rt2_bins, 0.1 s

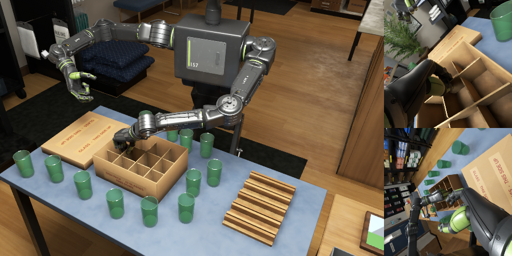R 373 -392 294, 2 100 0, 57 -1 -82, 64, tips 15 7 125, 24 86 125, 6 86 125, -10 40 66, -22 39 59. L 450 -215 87, 1 -11 -99, 25 96 -10, 0, tips 15 -40 125, 24 -54 125, 6 -53 125, -10 -43 56, -22 -42 51. Base. Camera 1361 344 981, -77 -24 -60, -32 95 3

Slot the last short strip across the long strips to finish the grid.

0 128 128 128 128 128 128 85 128 128 128 128 128 128 128 128 128 128 128 128 128 128 128 128 129 127 128 128 128 254 128 128 128 128 128 128 128 128 128 128 128 128 128 128 128 128 128 128
